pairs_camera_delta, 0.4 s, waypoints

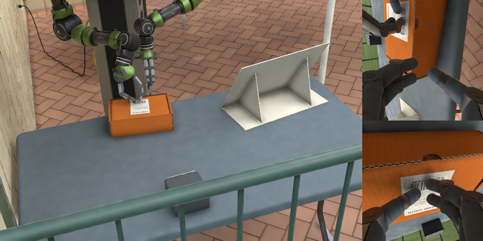R -188 -91 1982, 40 90 16, 91 -41 7, 6, tips 0 -11 144, 12 12 146, -12 12 146. L -132 -172 2073, 14 95 -29, -5 30 95, 14, tips 0 16 145, 12 -15 147, -12 -15 146. Base. Camera 1876, -5 -82 -57

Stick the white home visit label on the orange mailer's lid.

R: position x=-1 y=-18 z=-10 rotation rx=+0.4 ry=-0.1 rz=-0.1 grip=+3 thumb thumb_x=+0 thumb_y=-2 thumb_z=+2 index index_x=+0 index_y=+0 index_z=+0 middle middle_x=+0 middle_y=+0 middle_z=+0 | L: position x=+0 y=+0 z=+0 grip=+1 thumb thumb_x=+0 thumb_y=+0 thumb_z=+0 index index_x=+0 index_y=+0 index_z=+0 middle middle_x=+0 middle_y=+0 middle_z=+0 | base forward=+0 left=+0 turn_left=+0.0
